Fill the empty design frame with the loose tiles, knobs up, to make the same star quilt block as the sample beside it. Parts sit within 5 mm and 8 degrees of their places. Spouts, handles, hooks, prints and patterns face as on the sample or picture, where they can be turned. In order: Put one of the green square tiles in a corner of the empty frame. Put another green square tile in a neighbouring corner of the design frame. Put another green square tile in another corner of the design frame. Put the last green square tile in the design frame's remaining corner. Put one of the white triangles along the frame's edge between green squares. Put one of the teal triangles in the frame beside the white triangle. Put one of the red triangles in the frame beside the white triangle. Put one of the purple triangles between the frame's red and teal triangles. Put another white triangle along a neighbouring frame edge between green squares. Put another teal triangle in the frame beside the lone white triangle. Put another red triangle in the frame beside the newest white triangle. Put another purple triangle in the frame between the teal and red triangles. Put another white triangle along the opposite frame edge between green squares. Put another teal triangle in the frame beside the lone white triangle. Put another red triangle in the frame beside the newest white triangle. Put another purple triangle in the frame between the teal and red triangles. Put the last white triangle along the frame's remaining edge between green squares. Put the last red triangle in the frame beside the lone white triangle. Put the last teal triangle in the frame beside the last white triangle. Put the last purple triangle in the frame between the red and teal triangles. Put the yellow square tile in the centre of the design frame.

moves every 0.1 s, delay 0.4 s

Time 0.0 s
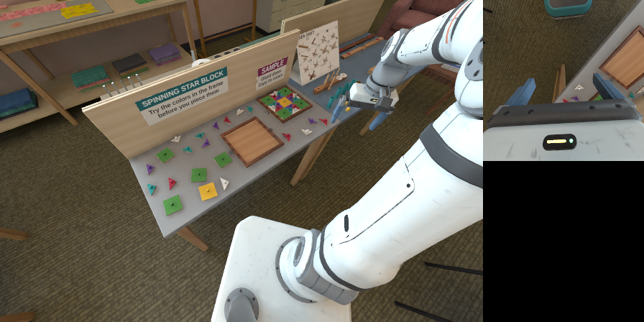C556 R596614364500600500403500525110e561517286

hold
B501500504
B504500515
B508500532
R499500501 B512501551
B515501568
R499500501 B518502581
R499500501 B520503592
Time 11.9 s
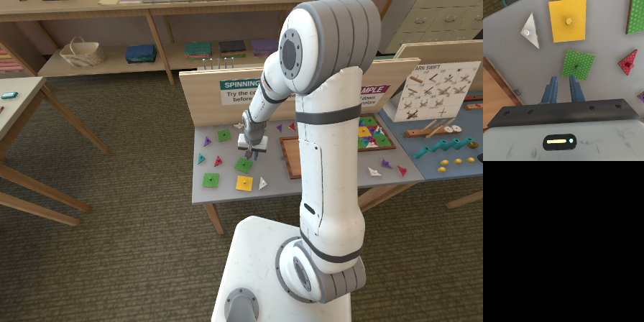C556 R512671367500600500401500515022e530534320

R500502500
hold
hold
hold
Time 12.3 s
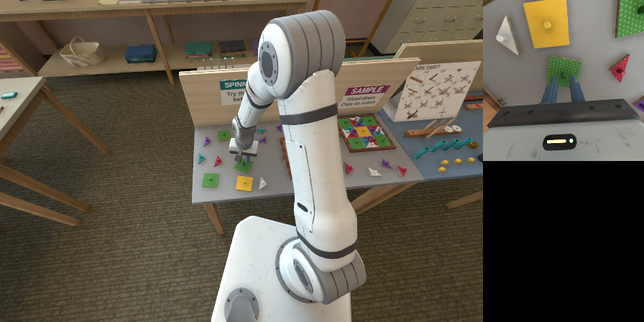C556 R508678367500600500401500516022e526538324

R500507500
R500514500
R500515500
R500511500
R500505500
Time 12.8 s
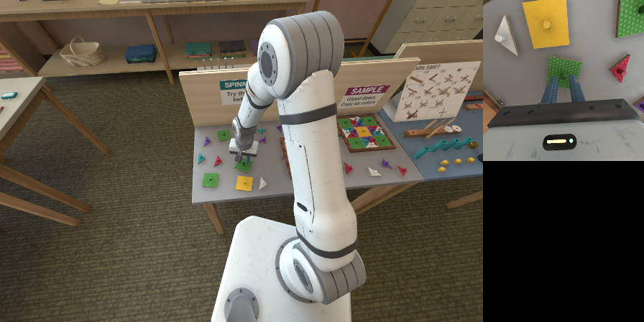C556 R508678367499600500401499516022e526539325

hold
hold
hold
R501500499500500500478
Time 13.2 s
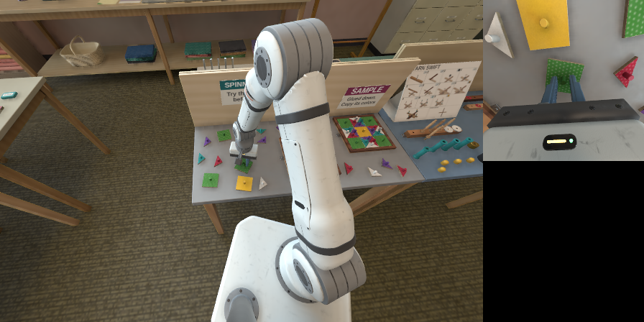C556 R508683367499600500401499516022e525542328

hold
R500500500
hold
hold
hold
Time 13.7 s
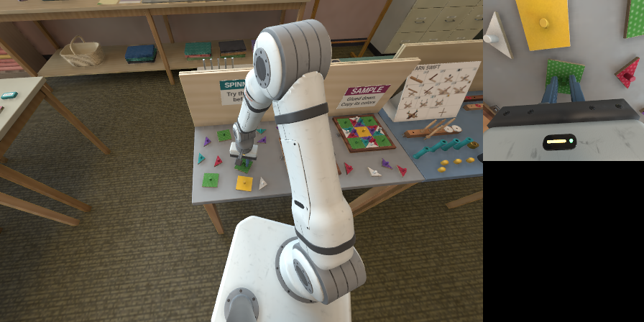C556 R508684367499600500401499516012e525542328

R500493500
R500480500
R509470503500499500500
R524467508500495500500
R538474513500493500500
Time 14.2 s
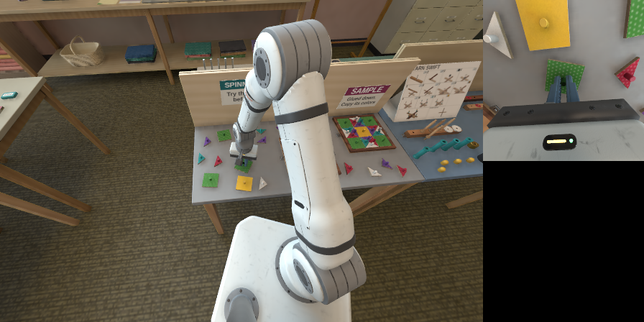C556 R508684367499600500401499516009e525541327

R547485516500492499500
R550494517500492499500
R551498518500492499500
R551500518500492500500
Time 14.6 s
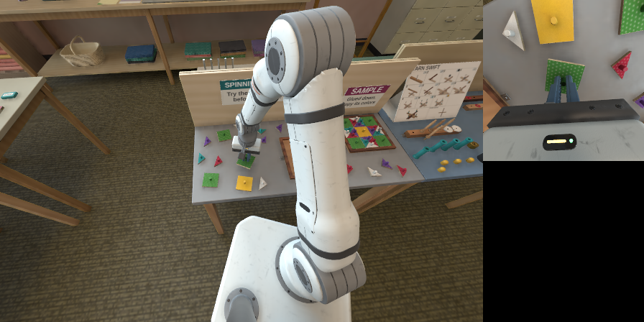C556 R514672369499600500401499511009e533534321

R551500518500491500500
R551500518500491499500
R551500517500492499500
R550500517500492500500
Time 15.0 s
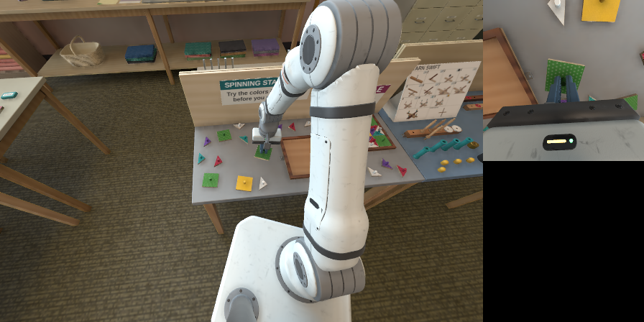C556 R535669377499600500400499499009e545534324

R550500518500492500500
R551500518500492499500
R551500518501492499500
R551500518501492500500
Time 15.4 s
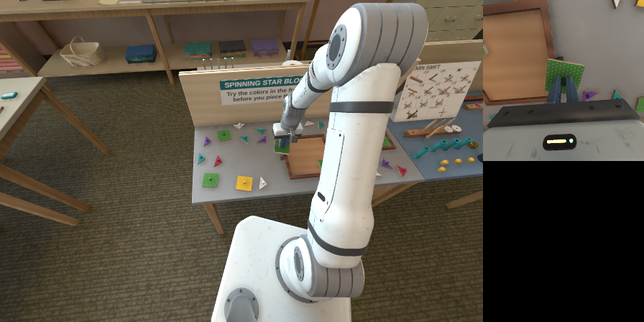C556 R557669384499600500401499487009e556537328

R551501517500492500500
R548505516500492499500
R542509515500492499500
R530514511
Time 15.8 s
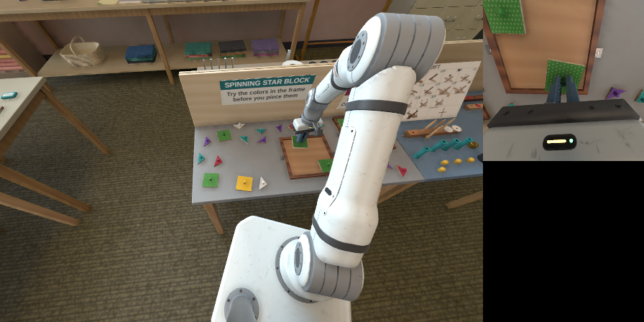C556 R578669392499600500403499475009e568542331

R516518506500498500500
R505516502
R500508500
hold
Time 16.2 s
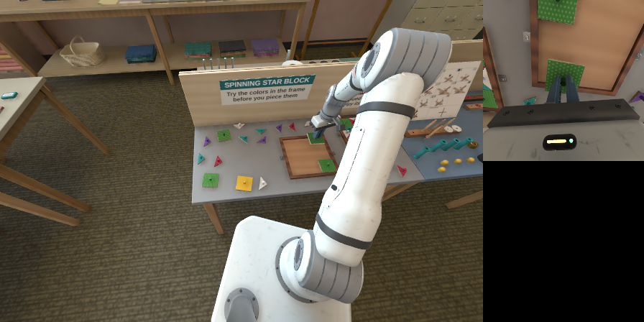C556 R597672399499600500407499464009e577550336

hold
hold
hold
R500507499
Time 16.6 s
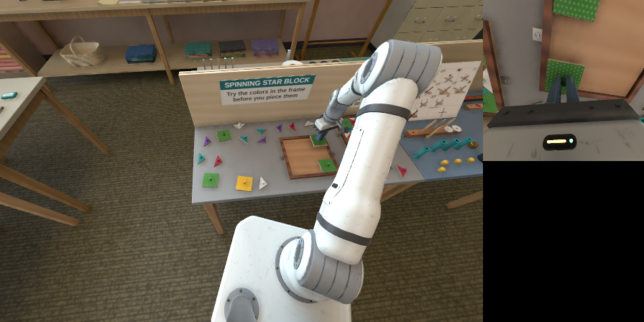C556 R600677400499600500407499463009e578553338

R500513499
R501513501
R502508503
R502503502
hold
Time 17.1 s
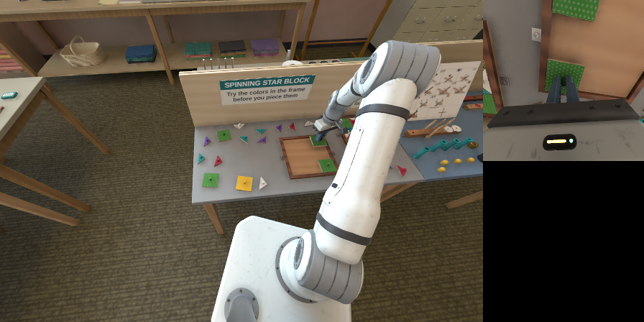C556 R600680400499600500407499463009e579554339

hold
R501500500500500500513
hold
hold
hold
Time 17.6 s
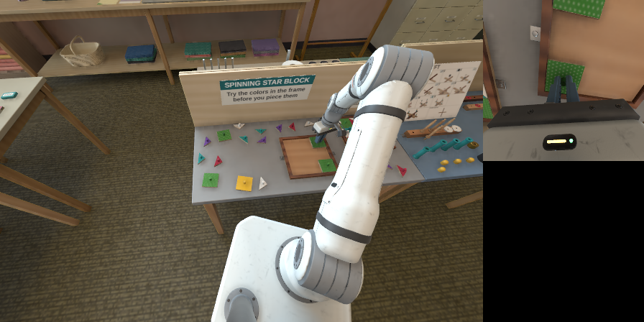C556 R600682400499600500407499463009e579556340

hold
R499500500
R499492500
R499478500
R488470501
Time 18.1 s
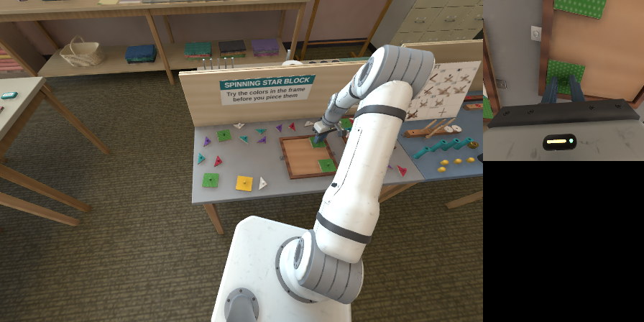C556 R601682400499600500407499463022e580556340

R469472503500501500500
R452480505500502499500
R445489505500503500500
R443496505500503500500
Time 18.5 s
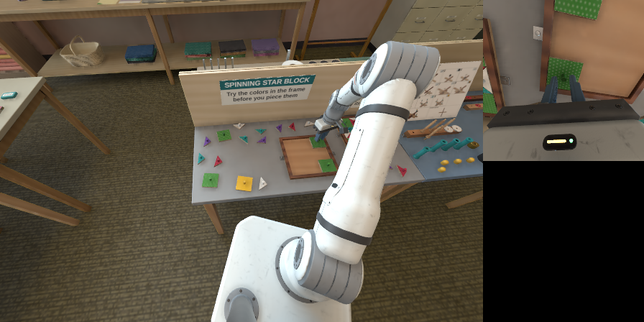C556 R599675401499600500407499463022e577552337

R443499506500503500500
R442500506500503500500
R443500506500503501500
R443500506500503501500
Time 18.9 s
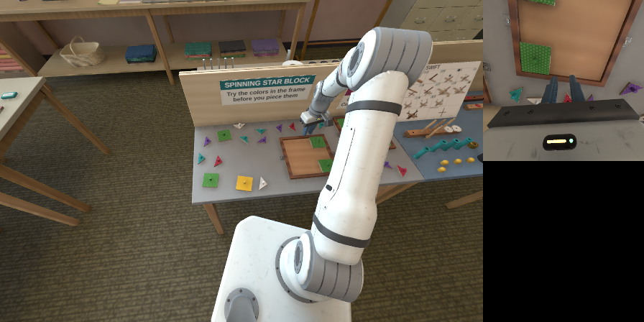C556 R577669403500600500406500467022e565547336

R443500506
R442500506500502500500
R443500506500503500500
R443500506500503501500
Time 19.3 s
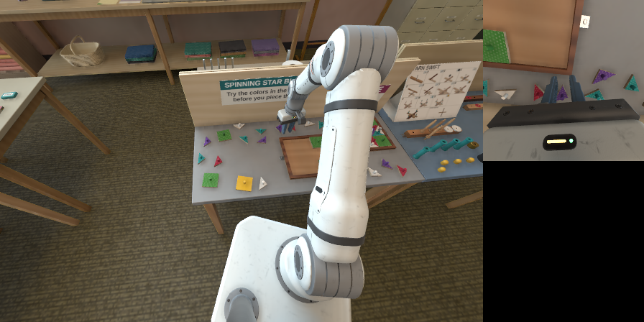C556 R553669405500600500404500471022e552547338

R443499506500503501500
R443500505500503500500
R443500506501502500500
R443501506501502501500
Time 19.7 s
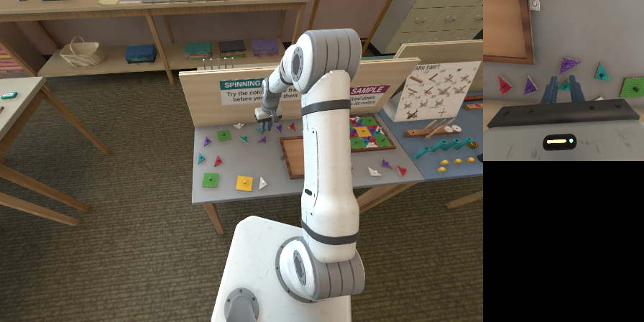C556 R528669408500600500403500474022e540549339

R443501506500503501500
R446504505500503500500
R451509505500502500500
R465515503500502501500
